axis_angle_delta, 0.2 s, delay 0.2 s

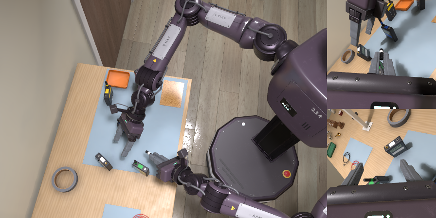R 633 -307 158, 71 25 -66, -13 -87 -47, 83. L 558 -196 170, 22 -84 -50, -86 8 -51, 8. Camera 686 40 1302, -22 -30 -93, -81 58 0

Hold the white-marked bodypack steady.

right position: 5.3 -1.9 -1.1; rotation: -0.69 -0.65 0.33 34.4
left position: 2.5 0.4 4.0; rotation: -0.04 0.81 0.58 41.3; gripper: 0.0
